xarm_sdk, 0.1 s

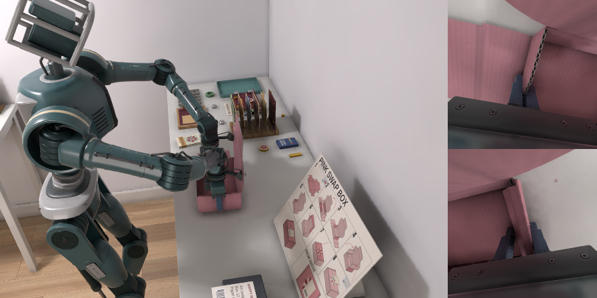R 463 -67 26, 1 1 -100, -3 -100 -1, 29. L 472 143 16, 7 -1 -100, -3 -100 1, 3. Base. Camera 393 -1199 1027, 7 82 -56, 99 -13 -6
right.set_servo_cartesian([463.0, -66.9, 25.8, -179.2, -0.6, -1.7])
right.set_gripper_position(224)
left.set_servo_cartesian([471.6, 143.2, 15.6, 179.3, -4.2, -1.9])
left.set_gripper_position(20)
base.move(0.0, 0.0, 0.0)

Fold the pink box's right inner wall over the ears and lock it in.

right.set_servo_cartesian([464.5, -70.0, 28.8, -180.2, -3.1, -1.6])
right.set_gripper_position(155)
left.set_servo_cartesian([470.5, 145.9, 5.6, 179.7, -4.1, -1.8])
left.set_gripper_position(0)
base.move(0.0, 0.1, 0.0)
